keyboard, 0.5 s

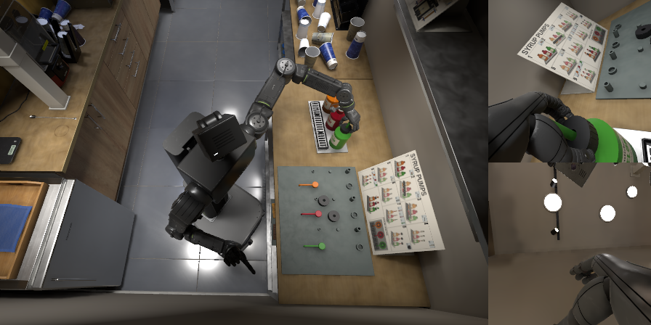R -6 903 40, 55 -57 -61, -45 -82 36, 81, tips 13 -10 103, 18 89 104, 3 90 105, -11 90 102, -24 88 86. L 503 1103 698, 0 100 0, -72 0 69, 45, tips 20 -10 105, 20 -68 105, 4 -68 105, -8 -34 49, -18 -34 44. Base. Camera 1275, -1 91 42, 100 1 0

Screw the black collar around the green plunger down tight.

R> a1 L> a1 e9 x17 thumb -5 0 0 index 1 -1 1 middle 0 1 0 little 0 -1 -1
